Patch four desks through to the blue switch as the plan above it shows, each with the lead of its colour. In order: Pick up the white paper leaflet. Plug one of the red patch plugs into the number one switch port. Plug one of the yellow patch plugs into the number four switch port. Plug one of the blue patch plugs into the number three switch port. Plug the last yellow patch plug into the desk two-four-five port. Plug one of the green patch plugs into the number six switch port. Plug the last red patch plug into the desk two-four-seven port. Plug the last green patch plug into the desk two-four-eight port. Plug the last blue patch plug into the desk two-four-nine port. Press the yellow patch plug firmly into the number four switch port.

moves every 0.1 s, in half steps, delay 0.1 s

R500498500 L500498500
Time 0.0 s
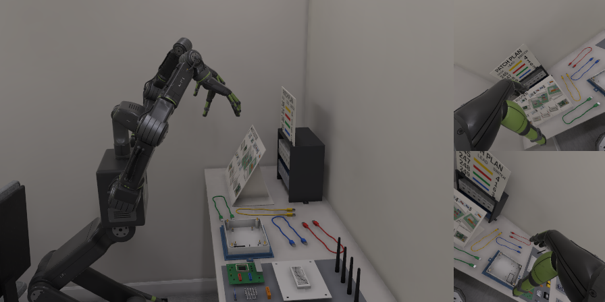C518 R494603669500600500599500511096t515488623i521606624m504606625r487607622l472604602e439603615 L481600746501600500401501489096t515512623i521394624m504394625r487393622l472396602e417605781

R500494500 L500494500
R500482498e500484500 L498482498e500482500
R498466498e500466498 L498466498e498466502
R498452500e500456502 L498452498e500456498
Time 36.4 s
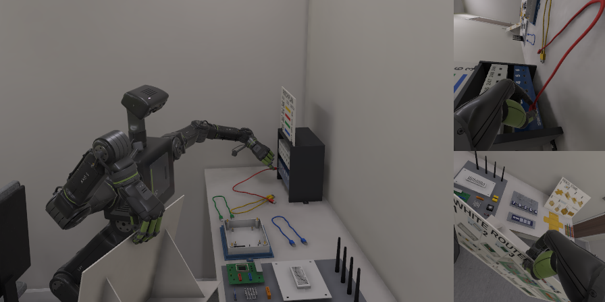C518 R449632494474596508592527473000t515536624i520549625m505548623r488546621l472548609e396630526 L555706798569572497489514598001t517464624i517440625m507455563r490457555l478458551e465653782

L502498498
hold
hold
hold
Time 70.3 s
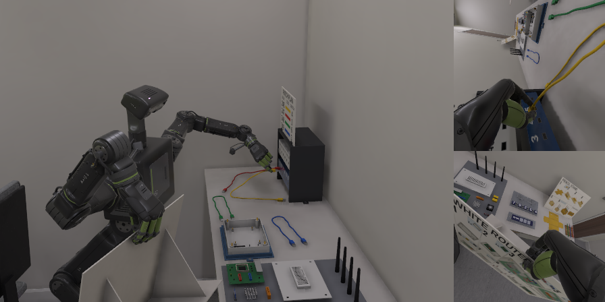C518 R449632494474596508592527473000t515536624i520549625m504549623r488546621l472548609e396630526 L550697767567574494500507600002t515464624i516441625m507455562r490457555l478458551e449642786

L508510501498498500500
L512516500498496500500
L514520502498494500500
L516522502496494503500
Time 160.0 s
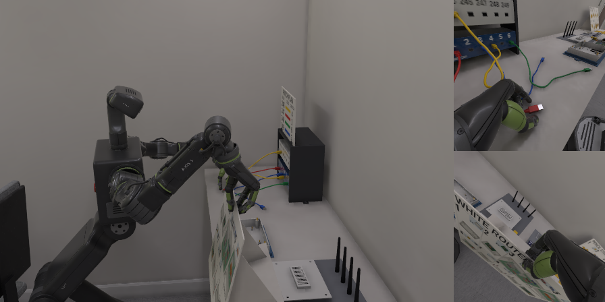C518 R504632529474596495594527520000t515536624i521549625m504548624r488545620l472548609e442630532 L496723773479579442406500534017t515476625i515430626m506457574r490460566l479461559e416675784

L498498500
hold
hold
hold
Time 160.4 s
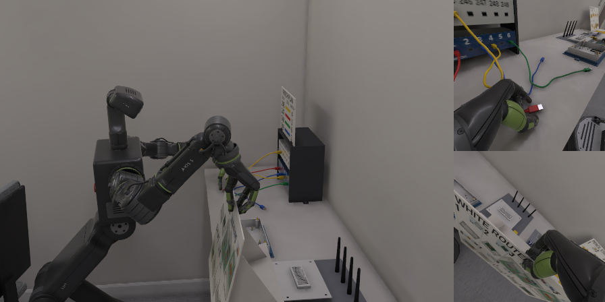C518 R504632529474596495594527520000t515536624i521549625m504548624r488545620l472548609e442630532 L496723773479579442406500534017t515476625i515430626m506457574r490460566l479461559e416676784

hold
hold
Lt500495500i500506500
hold
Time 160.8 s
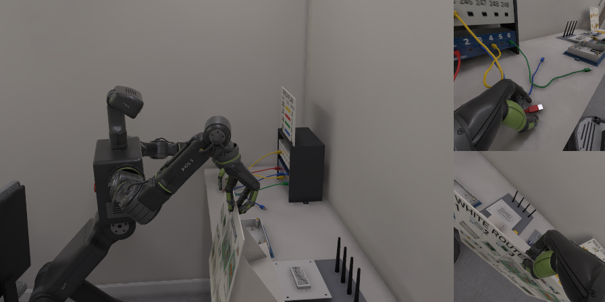C518 R504632529474596495594527520000t515536624i521549625m504548624r488545620l472548609e442630532 L496723773479579442406500534017t515476625i515430626m506457574r490460566l479461559e416676784

Lt500495500i500506500
Lt500495500i500506500
Lt500496500i500506500
Lt500495500i501507500
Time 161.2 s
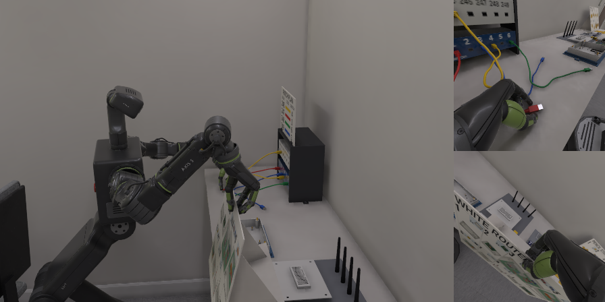C518 R504632529474596495594527520000t515536624i521549625m504548624r488545620l472548609e442630532 L496723773479579442406500534008t515470625i515437626m506456574r490460566l479461559e416676784

Lt500495500i501507500
Rm500495497 Lt500496499i501505499
Lt501483494i503519493m500500498r500500498l500500499
Lt503471488i506530486m500500497r500500497l500500497
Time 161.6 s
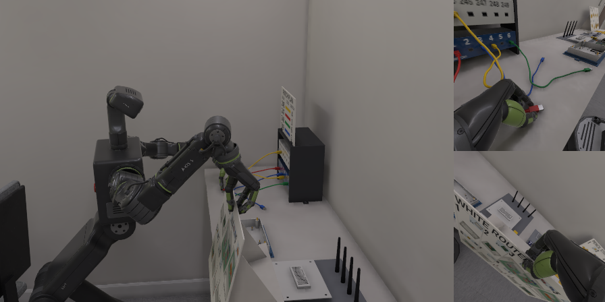C518 R504632529474596495594527520000t515536624i521549625m504548624r488545620l472548609e442630532 L496723773479579442406500534003t515467625i516442627m506456574r490460566l479461559e416676784

Lt504466485i507534483m500500497
Li507533483m500500497r500500497l501500497
Lm500500497r500500497
Lm500500497l501499498
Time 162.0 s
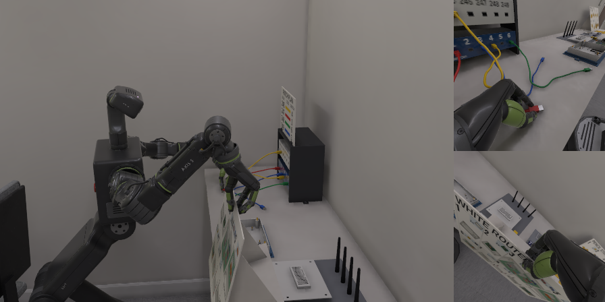C518 R504632529474596495594527520000t515536624i521549625m504548624r488545620l472548609e442630532 L496723773479579442406500534001t515466625i516444626m506456570r491460562l479461556e416676784

Lm500500497r500500497l500500498
hold
Lm500500497r499499497l500500498
L498494502
L496486501m500500497
L496480501m500499498r500499499l500499499
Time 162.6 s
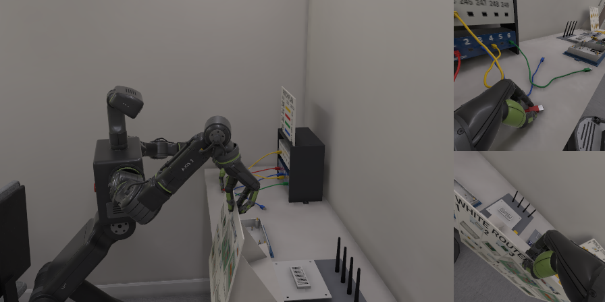C518 R504632529474596495594527520000t515536624i521549625m504548624r488545620l472548609e442630532 L496722773479579442406500534001t515466625i516444626m506456565r490459557l479460552e416675784

L498478500
L498480500
L498486502m500500499r500499499l500499499
hold
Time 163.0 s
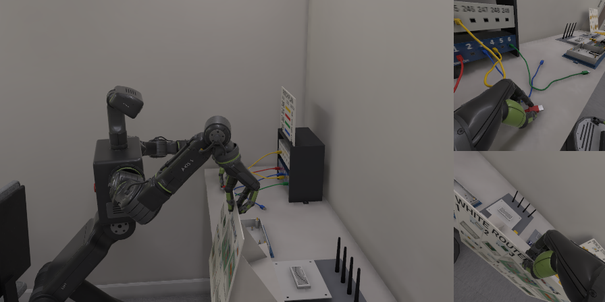C518 R504632529474596495594527520000t515536624i521549625m504548624r488545620l472548609e442630532 L496718773479579442406500534002t515466625i516444626m506455563r490459557l478459552e415674785

hold
hold
L504496499500494500500
L508490497498488500500
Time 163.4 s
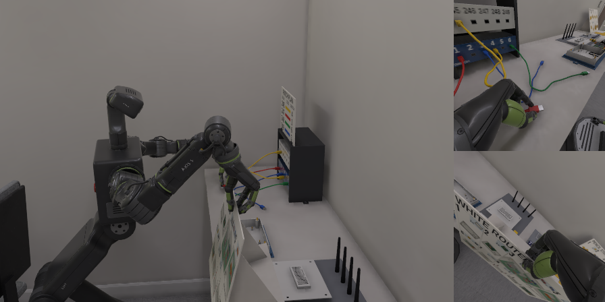C518 R504632529474596495594527520000t515536624i521549625m504548624r488545620l472548609e442630532 L496718773479579442406500534002t515466625i516444626m506455563r490458556l478458551e415674785

L509486491498478500500
L507486481498470500500
L499486466498466500500
L491486455498464500500
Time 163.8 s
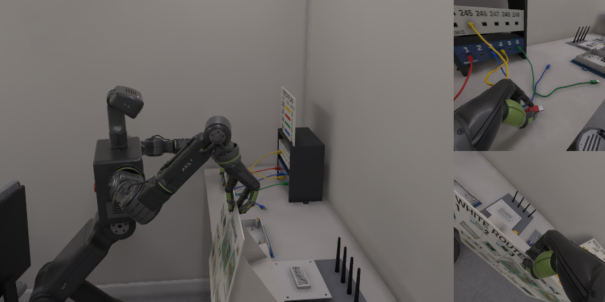C518 R505632529474596495594527520000t515536624i521549625m504548624r488545620l472548609e442630532 L499716771488578439402500519002t515466625i516444626m506455563r490458556l478458551e409672786

L486486449498462500500
L488486447498462500500
L497484452498462500500
L508480460496464501500
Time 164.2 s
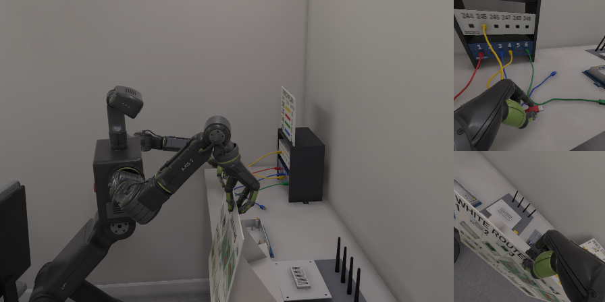C518 R504632529474596495594527520000t515536624i521549625m504548624r488545620l472548609e442630532 L498713759508578438401500487002t515466625i516444626m506455563r490458556l478458551e394664790

L522474468496464501500
L530472473496464501500
L538470484496462501500
L540470494498462500500
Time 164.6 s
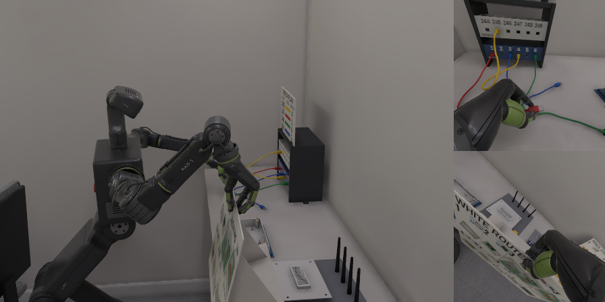C518 R504632529474596495594527520000t515536624i521549625m504548624r488545620l472548609e442630532 L503708752522577440406499465002t515466625i516444626m506455563r490458556l478458551e395663790

L543468502498462498500
L543470506498462498500
L544470508498462498500
L544470510500462498500
